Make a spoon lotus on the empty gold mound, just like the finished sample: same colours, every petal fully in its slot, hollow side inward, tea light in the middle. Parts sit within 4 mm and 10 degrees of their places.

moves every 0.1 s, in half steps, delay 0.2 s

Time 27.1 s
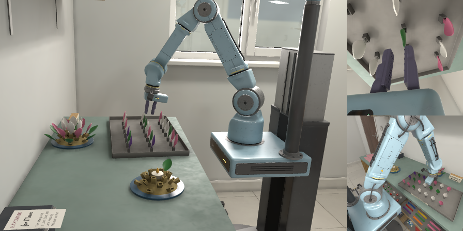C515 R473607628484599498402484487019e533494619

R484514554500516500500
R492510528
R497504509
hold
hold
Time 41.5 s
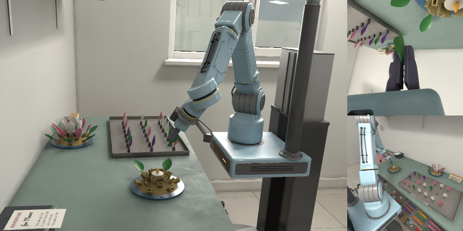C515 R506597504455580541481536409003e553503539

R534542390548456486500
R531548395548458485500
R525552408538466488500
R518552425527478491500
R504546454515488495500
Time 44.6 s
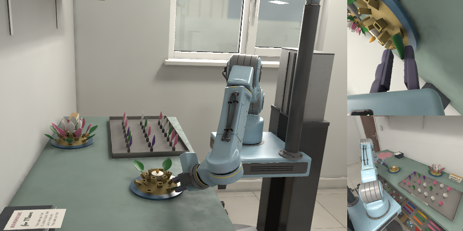C515 R510622475445564554525574438019e556539509

R525458488498500501500
R510462518494504502500e499458521
R496468558489510504500
R482472588479516507500
R474476607470524510500
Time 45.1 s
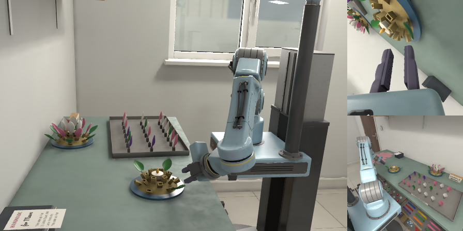C515 R515613474446565553523573435019e560534510

R469482617462532512500
R467486618460538513500
R467488618460538513500
R467490618461540510500
R467492618461540509500
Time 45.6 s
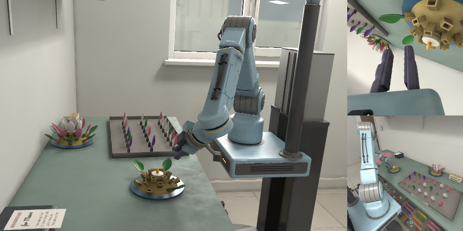C515 R506607507452576544491546412019e552507534

R465492619463540508500
R467492620465542507500
R467496620464544505500
R467496620466544505500
R467496618467544502500
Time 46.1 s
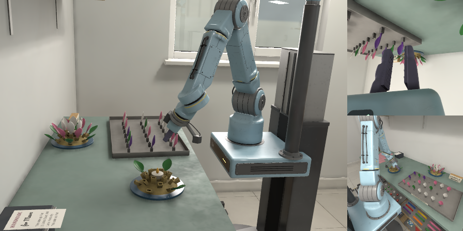C515 R497606540461586532453512412019e549494556

R467498618469544502500
R467500620469544502500
R469500619470544499500
R471500617472544499500e478492568
R469502611474544498500e476498562
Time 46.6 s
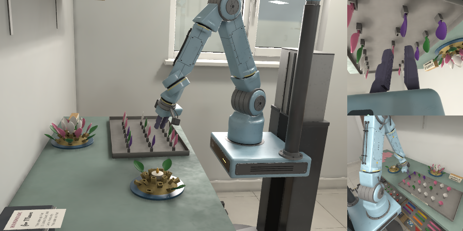C515 R488605572471594520421488440019e544489576

R469502607476542497500e473502566
R470502609477542495500e471506573
R473504610477544495500e468510571
R472508614477544493500e466514570
R471510612483536493500
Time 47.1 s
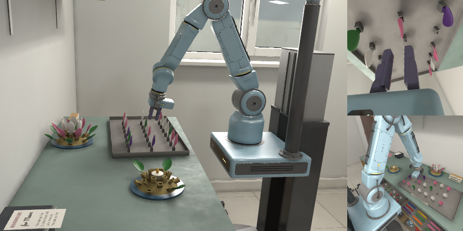C515 R480606602480598508404481481019e537489595

R473510604488526495500
R481510578493516498500
R489512550
R493508523
R496504508500500500500
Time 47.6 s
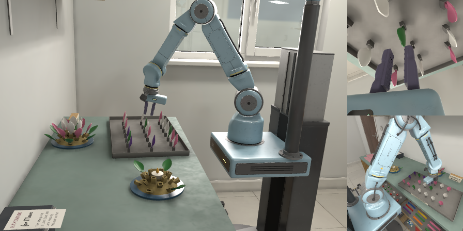C515 R473609626484599501401484504019e530494610

hold
hold
R499514498
R497528499
R496532499
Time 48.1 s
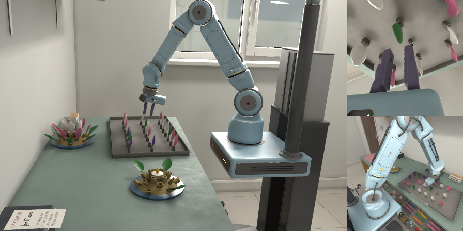C515 R473610627484599501401484504019e528495611

R496530499
R498526501
R500522500
R500514500
R500510500
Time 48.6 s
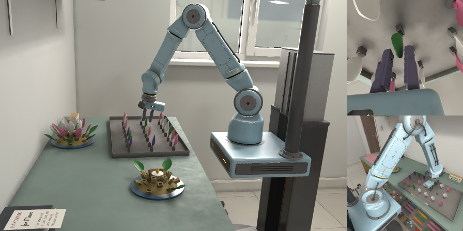C515 R472618627484599501401484504019e523499613

R500506500
hold
hold
R500500500500500500481
hold
hold
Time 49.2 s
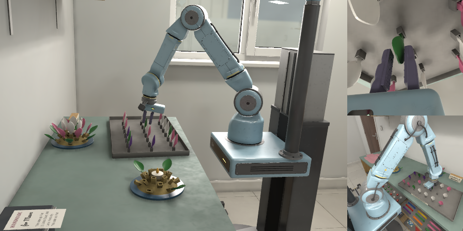C515 R472619627484599501401484504019e522500613

hold
hold
hold
hold
R500496500
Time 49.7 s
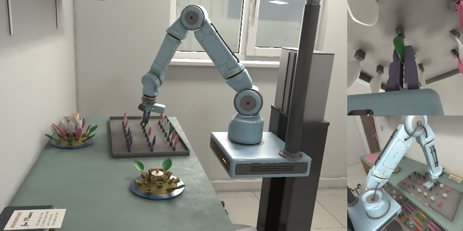C515 R472619627484599501401484504003e522500613

R500490500
R500476500
R500466500
R500468500
R500476500
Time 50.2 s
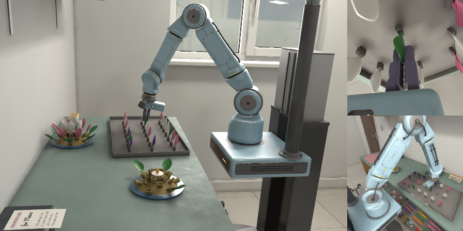C515 R472615627484599501401484504003e525498612

R500488500
hold
hold
hold
Re498500492
Re494502481
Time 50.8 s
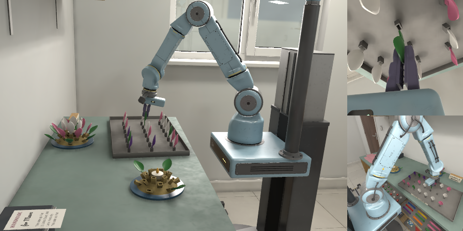C515 R472612627484599501401484504003e527496611

Re491502471
Re490504470
Re489504468
Re489506468
Re489506468
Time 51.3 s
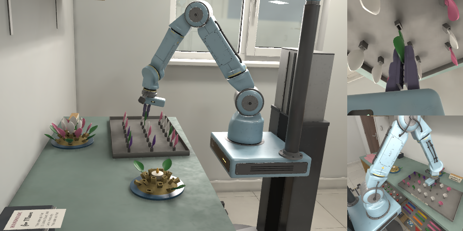C515 R472612627484599501401484504003e525497604

Re489508466
Re488508464
Re488510462
Re487512460
R500500500e487514460
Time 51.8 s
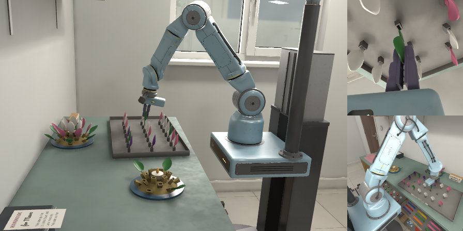C515 R472612627484599501401484504003e522499594

Re486516458
Re484518457
R500500500e483520455
R500498500e483522455
R494486494500498500500e500506473
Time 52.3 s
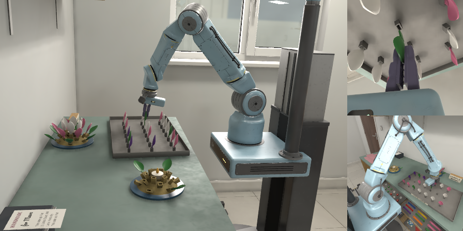C515 R472612627484599501401484504003e519502585

R487470485501494502500
R477456461501484504500
R463450432504470505500
R465454411508452510500
R472462400509438514500
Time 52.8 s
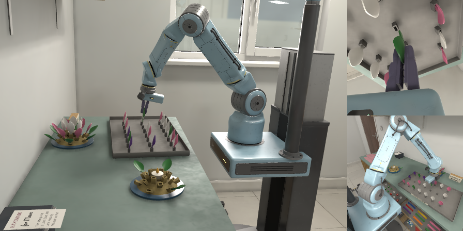C515 R468604621482598500402482495003e523501576

R483470396511434515500
R488476392512432517500
R500482389514432518500
R509486392516436518500
R515490390519436519500
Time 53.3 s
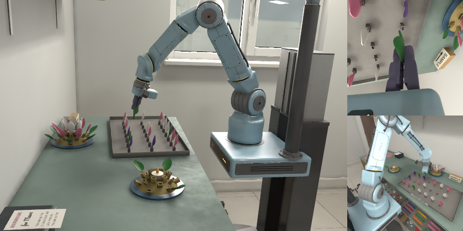C515 R463596595471596496421474445003e535494573

R522494392521436518500
R529498394521438520500
R534500392524438522500
R540504397526440521500
R545508399528440520500
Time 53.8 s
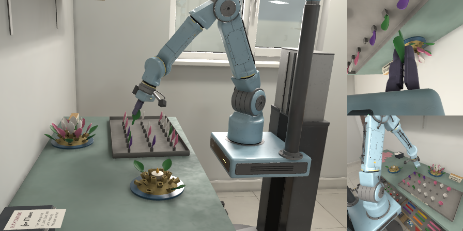C515 R469594563456589491479480404003e548489571

R550510402530440522500
R554512402531440524500
R558516407531444524500e544512442
R561518415533446523500e550516435
R564522420535448524500e559522430
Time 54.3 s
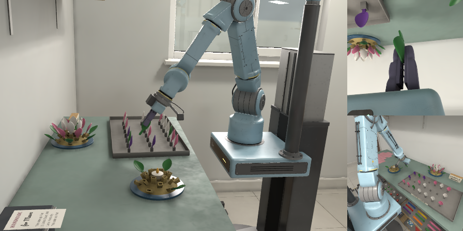C515 R482596536444582486537509407003e559490558

R567524421535450524500
R571526428535452524500
R574528430538450526500
R578534437540452527500
R584540441540454527500
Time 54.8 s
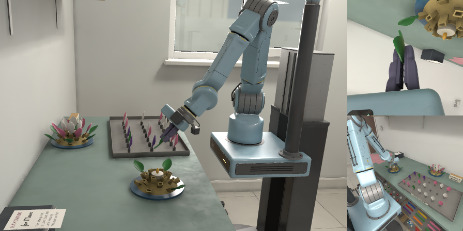C515 R499602517435574483566544439003e574496542

R586542447535460524500
R581544459527472519500e608568457
R562542471516484512500e571550473
R535536484508492504500e532534481
R513524494e508518487
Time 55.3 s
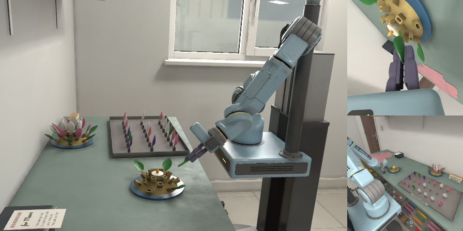C515 R523614502426564480567573488003e607516523

Re501506496
hold
hold
R497500499
R488506495
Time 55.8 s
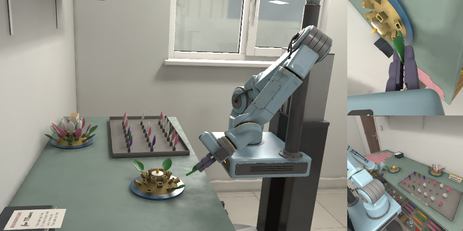C515 R526618500426564479567574491003e609518522

R477512493498502501500
R470516493
R473516494
R478514497
R482510497
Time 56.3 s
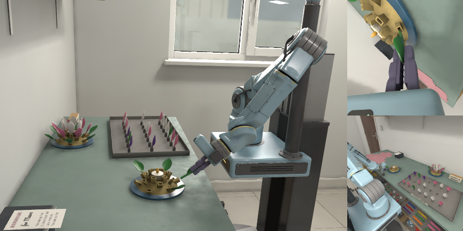C515 R520621499426564479566574489003e602521518

R487506498
R491504499
R496502499
R497502499
hold
